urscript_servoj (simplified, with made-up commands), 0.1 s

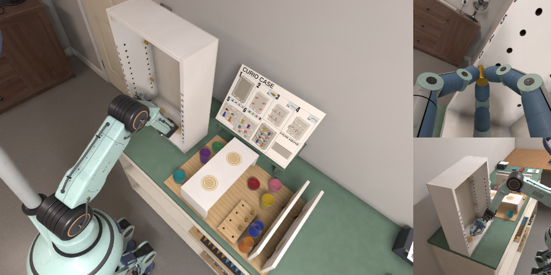R joints -10 48 97 103 83 -65, 507 344 164, 8 100 1, 100 -8 1, 7, tips 0 -12 146, 10 6 146, -10 6 146. Torso joints 264. Base. Camera 57 -450 1071, 46 34 -82, 67 -74 7
servoj([-0.1758, 0.8418, 1.6851, 1.7899, 1.4409, -1.1294])
rq_move(242)
set_thumb([0.000, -0.012, 0.146])
set_index([0.010, 0.006, 0.146])
set_middle([-0.010, 0.006, 0.146])
set_torso([0.264])
set_base([0.000, 0.000, 0.0000])

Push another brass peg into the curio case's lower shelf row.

servoj([-0.1918, 0.8866, 1.5744, 1.8018, 1.4107, -1.0659])
rq_move(215)
set_thumb([0.000, 0.012, 0.130])
set_index([-0.020, -0.011, 0.121])
set_middle([0.020, -0.011, 0.121])
set_base([0.000, 0.000, -0.0004])
